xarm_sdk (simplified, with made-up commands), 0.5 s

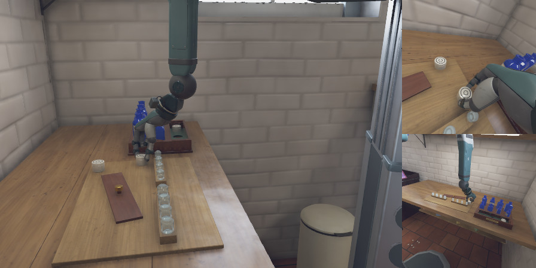R 567 25 835, 5 32 -95, 89 -44 -10, 17, tips 15 25 125, 16 69 126, 6 44 68. Camera 145 840 1159, 28 -92 -28, -96 -29 0
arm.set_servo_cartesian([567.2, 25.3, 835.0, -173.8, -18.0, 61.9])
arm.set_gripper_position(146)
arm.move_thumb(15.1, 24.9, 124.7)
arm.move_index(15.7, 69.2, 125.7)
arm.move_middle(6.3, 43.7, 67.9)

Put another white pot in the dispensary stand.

arm.set_servo_cartesian([566.9, 19.4, 886.7, -173.9, -18.0, 61.4])
arm.set_gripper_position(13)
arm.move_thumb(15.9, 31.2, 123.7)
arm.move_index(16.3, 62.9, 124.6)
arm.move_middle(6.3, 43.7, 67.2)
